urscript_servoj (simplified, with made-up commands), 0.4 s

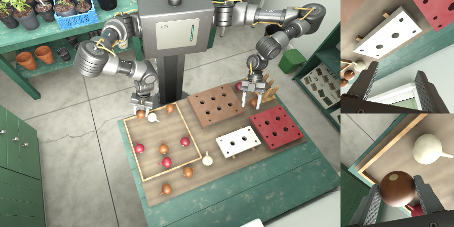R joints 115 20 -128 135 -68 -7 -146, 418 -241 108, 16 -21 -97, 30 94 -15, 51. L joints 117 60 -119 138 -54 -35 115, 514 308 196, 69 -15 -71, 55 75 37, 58. Torso joints 780. Base. Camera 963 -170 1068, -47 8 -88, 16 99 0
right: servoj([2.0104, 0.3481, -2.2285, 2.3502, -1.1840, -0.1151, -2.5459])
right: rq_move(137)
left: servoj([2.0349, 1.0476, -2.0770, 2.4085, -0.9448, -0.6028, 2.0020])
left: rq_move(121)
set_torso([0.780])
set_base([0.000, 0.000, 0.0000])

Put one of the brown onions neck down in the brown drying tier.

right: servoj([1.9701, 0.3452, -2.0684, 2.1842, -1.0581, 0.1902, -2.5642])
right: rq_move(155)
left: servoj([2.0354, 1.0465, -2.0772, 2.4093, -0.9458, -0.6034, 2.0043])
